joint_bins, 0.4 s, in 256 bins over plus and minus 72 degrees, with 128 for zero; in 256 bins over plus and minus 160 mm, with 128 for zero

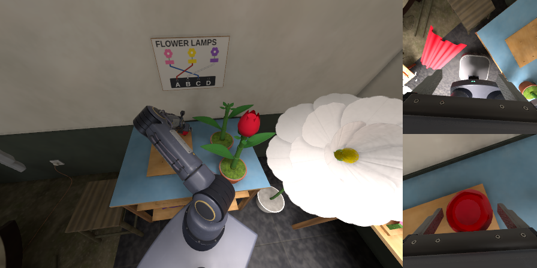R joints 1 66 -59 82 54 18 -5, 524 -559 67, 24 -44 -87, -89 -45 -1, 110. L joints -34 22 -3 60 -17 108 27, 432 109 537, 0 0 -100, 0 -100 0, 110. Torso joints 534. Base. Head -55 48. Camera 18 -65 805, 38 -55 -75, -82 -57 0

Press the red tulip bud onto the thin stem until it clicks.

128 128 128 128 128 128 128 157 128 128 128 128 128 128 128 255 128 128 128 128 128 128
